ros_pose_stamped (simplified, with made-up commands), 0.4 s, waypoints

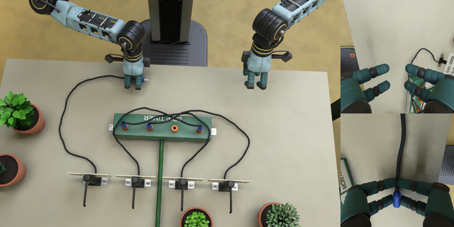R 443 -104 8, 27 -2 -96, -96 2 -27, 0, tips 19 -8 108, 19 8 106, -19 11 105, -19 -13 108. L 471 275 116, 34 0 -94, 94 0 34, 26, tips 19 21 109, 19 -21 109, -19 -21 109, -19 21 109. Camera 862 32 1058, -28 -1 -96, -4 100 0
right_pose: {position: {x: 0.4427, y: -0.1037, z: 0.0078}, orientation: {x: -0.692, y: 0.709, z: -0.101, w: 0.089}}
right_gripper: {position: 0.0000}
right_thumb: {thumb_x: 0.0186, thumb_y: -0.0075, thumb_z: 0.1079}
right_index: {index_x: 0.0186, index_y: 0.0077, index_z: 0.1060}
right_middle: {middle_x: -0.0186, middle_y: 0.0108, middle_z: 0.1053}
right_ring: {ring_x: -0.0186, ring_y: -0.0132, ring_z: 0.1081}
left_pose: {position: {x: 0.4708, y: 0.2753, z: 0.1160}, orientation: {x: 0.698, y: 0.695, z: 0.122, w: 0.121}}
left_gripper: {position: 0.0260}
left_thumb: {thumb_x: 0.0185, thumb_y: 0.0211, thumb_z: 0.1093}
left_index: {index_x: 0.0186, index_y: -0.0211, index_z: 0.1089}
left_middle: {middle_x: -0.0186, middle_y: -0.0210, middle_z: 0.1091}
left_ring: {ring_x: -0.0186, ring_y: 0.0211, ring_z: 0.1095}

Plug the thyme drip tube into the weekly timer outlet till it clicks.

right_pose: {position: {x: 0.4777, y: -0.0763, z: 0.1156}, orientation: {x: -0.766, y: 0.577, z: -0.269, w: 0.087}}
right_thumb: {thumb_x: 0.0186, thumb_y: 0.0075, thumb_z: 0.0939}
right_index: {index_x: 0.0186, index_y: -0.0126, index_z: 0.0854}
right_middle: {middle_x: -0.0186, middle_y: -0.0092, middle_z: 0.0868}
right_ring: {ring_x: -0.0186, ring_y: 0.0094, ring_z: 0.0857}
left_pose: {position: {x: 0.4699, y: 0.2761, z: 0.1161}, orientation: {x: 0.698, y: 0.695, z: 0.122, w: 0.121}}
left_thumb: {thumb_x: 0.0185, thumb_y: 0.0202, thumb_z: 0.1093}
left_index: {index_x: 0.0186, index_y: -0.0211, index_z: 0.1088}
left_middle: {middle_x: -0.0186, middle_y: -0.0214, middle_z: 0.1090}
left_ring: {ring_x: -0.0186, ring_y: 0.0209, ring_z: 0.1094}
